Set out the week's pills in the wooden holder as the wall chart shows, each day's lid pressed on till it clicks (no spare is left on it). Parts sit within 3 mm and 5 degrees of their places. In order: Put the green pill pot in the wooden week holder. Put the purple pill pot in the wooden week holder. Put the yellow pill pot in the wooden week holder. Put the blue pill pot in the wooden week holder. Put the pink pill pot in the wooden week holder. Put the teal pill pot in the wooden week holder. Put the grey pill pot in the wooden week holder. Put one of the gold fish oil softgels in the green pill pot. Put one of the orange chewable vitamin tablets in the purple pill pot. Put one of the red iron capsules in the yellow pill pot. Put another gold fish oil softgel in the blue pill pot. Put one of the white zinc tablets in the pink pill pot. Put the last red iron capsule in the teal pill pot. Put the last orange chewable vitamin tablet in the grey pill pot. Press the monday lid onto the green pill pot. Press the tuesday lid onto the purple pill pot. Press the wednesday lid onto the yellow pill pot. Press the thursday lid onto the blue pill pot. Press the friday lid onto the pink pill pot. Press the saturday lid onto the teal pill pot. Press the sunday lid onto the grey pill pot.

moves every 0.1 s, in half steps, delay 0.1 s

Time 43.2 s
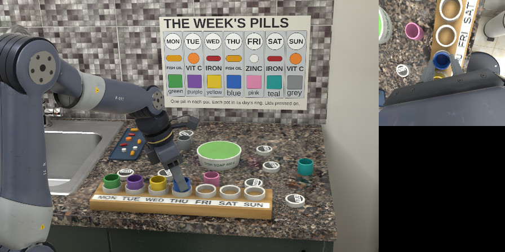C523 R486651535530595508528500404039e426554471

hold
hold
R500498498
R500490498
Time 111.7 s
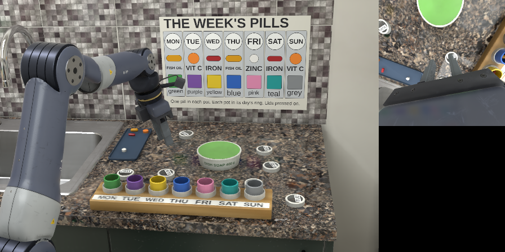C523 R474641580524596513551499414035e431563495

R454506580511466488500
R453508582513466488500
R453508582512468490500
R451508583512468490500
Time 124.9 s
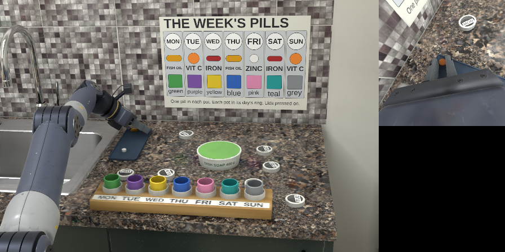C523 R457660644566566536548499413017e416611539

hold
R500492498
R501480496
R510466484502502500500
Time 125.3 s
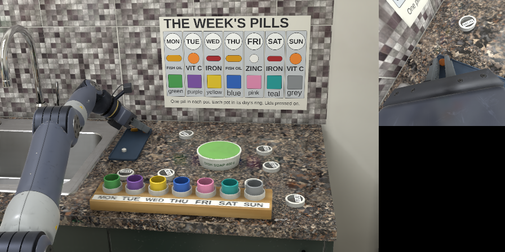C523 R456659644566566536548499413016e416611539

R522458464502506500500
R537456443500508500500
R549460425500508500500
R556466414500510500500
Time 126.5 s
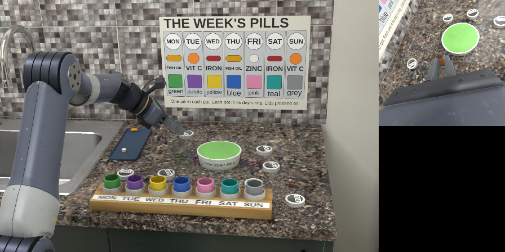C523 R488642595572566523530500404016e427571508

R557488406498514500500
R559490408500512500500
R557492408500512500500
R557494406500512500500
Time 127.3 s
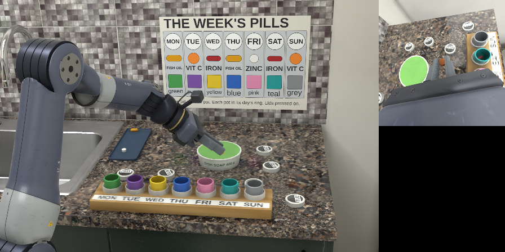C523 R513639554575566509512500401016e432560487

R557502408500512500500
R554508412500510500500
R551512419500508498500
R538514439500506498500
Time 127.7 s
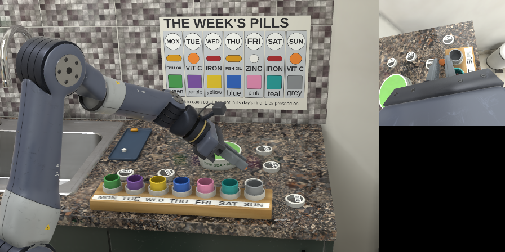C523 R525641535575566503504500400016e435558479

R520516463500504500500
R507514485
R503514495
R500510498
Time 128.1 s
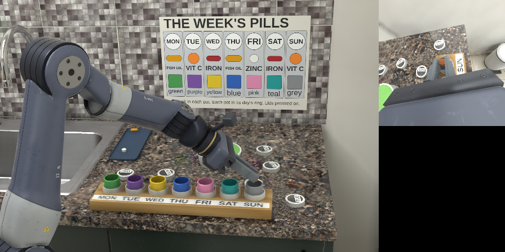C523 R530644528576566501502500400016e437558477

hold
hold
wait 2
R500498500500500500540
R500498500500500500540
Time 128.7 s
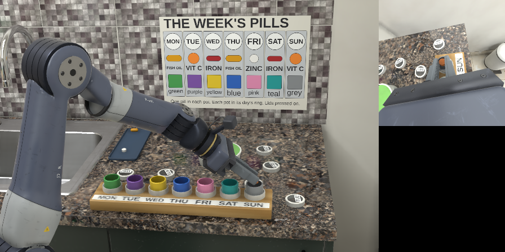C523 R530645528575566501502500400016e438558478

R500500500500500500540
R498500498500500500532
hold
hold
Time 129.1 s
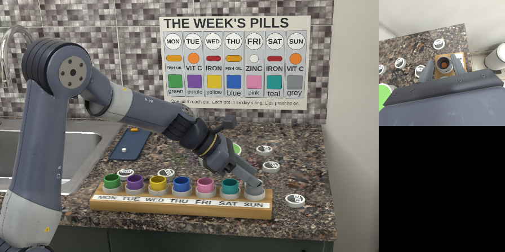C523 R530645528575566501502500400049e438558478

hold
hold
R500498500
R500490502
R497482505
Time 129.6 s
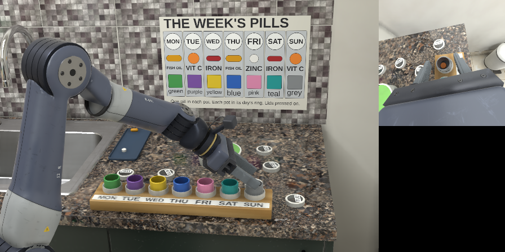C523 R530645528575566501502500400059e438558478

R489478524500496502500
R479478549500492502500
R467482575499486504500
R460488591499484506500
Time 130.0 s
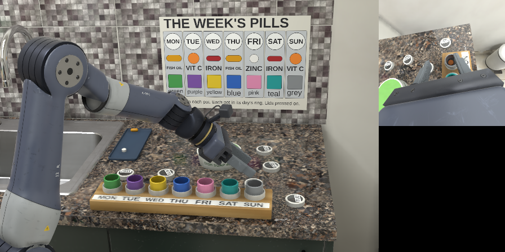C523 R526640536575566504506500400059e436558478

R456494599499482506500
R455498601501480506500
R455502601501480506500
R455502601501480506500
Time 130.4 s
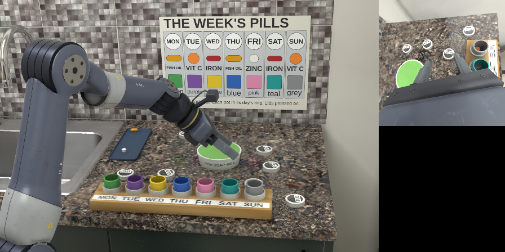C523 R517639558570570514520500402059e435560485

R456504599499478506500
R456508599499478506500
R456510599499478506500
R456510597499478506500
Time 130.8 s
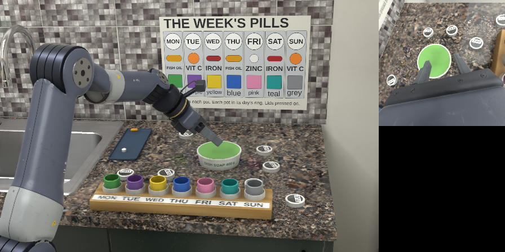C523 R507641580564573523535499406059e435564495

R456510597499478506500
R456512599499478506500
R456516597499480506500
R457518595499480504500
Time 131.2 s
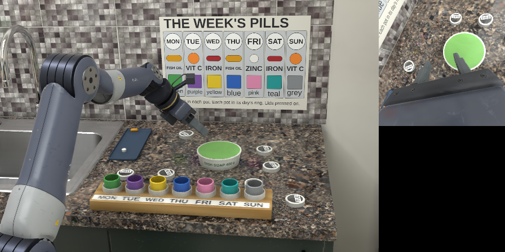C523 R498643602556576531549499413059e435572507

R454520596499480504500
R457522593497482503500
R464522578497486503500
R470522561499488504500
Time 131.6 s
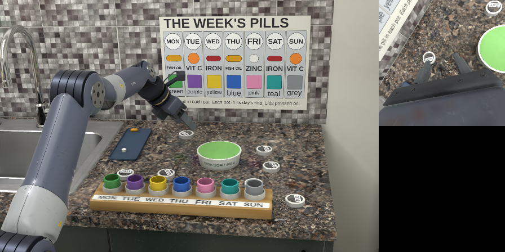C523 R488648623549579537561499421059e435585520

R480518543502492502500
R488514528500494500500
R493508513500496500500
hold
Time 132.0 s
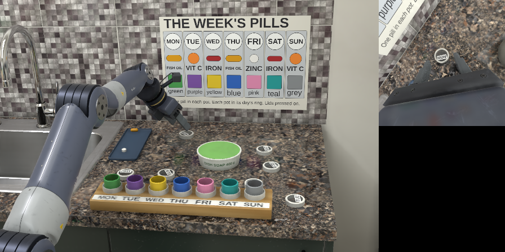C523 R484653632546580539565499424059e435595528

R500496498
hold
R500500498
R506506501
R509514506
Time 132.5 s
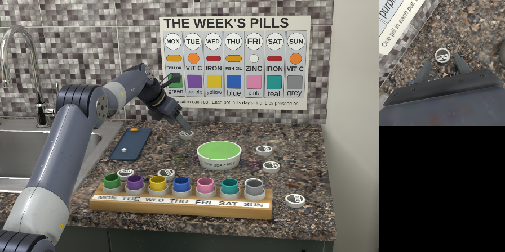C523 R484653632546580539565500424059e435596529

R512522509
R514524509
R514522509
R513520507
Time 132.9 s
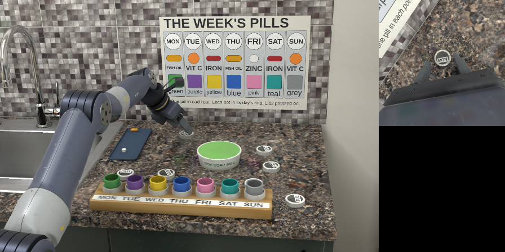C523 R486657634546580539565500424059e436600531

R511516506
R507508504
R504504501
hold
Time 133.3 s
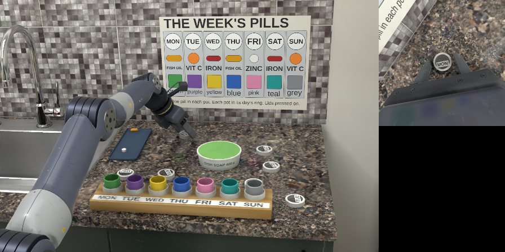C523 R489661636546580539565499424059e438604533

hold
hold
R500498498500500500482
hold
hold
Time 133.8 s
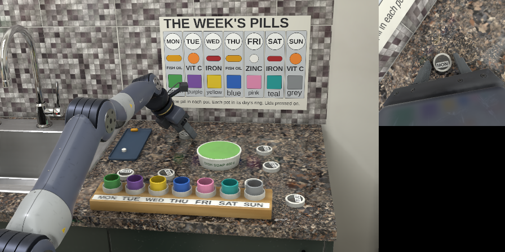C523 R489661636546580539565499424056e438605533

hold
hold
hold
R498490498
R499476496
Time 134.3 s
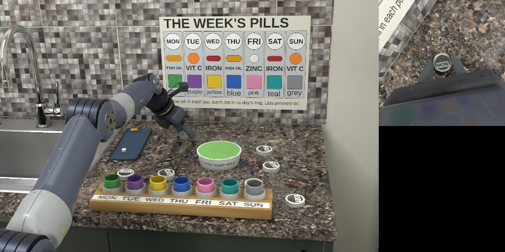C523 R489661636546580539565499424045e438605533

R495462487500502500500
R488452471
R476448450500504500500
R468452430
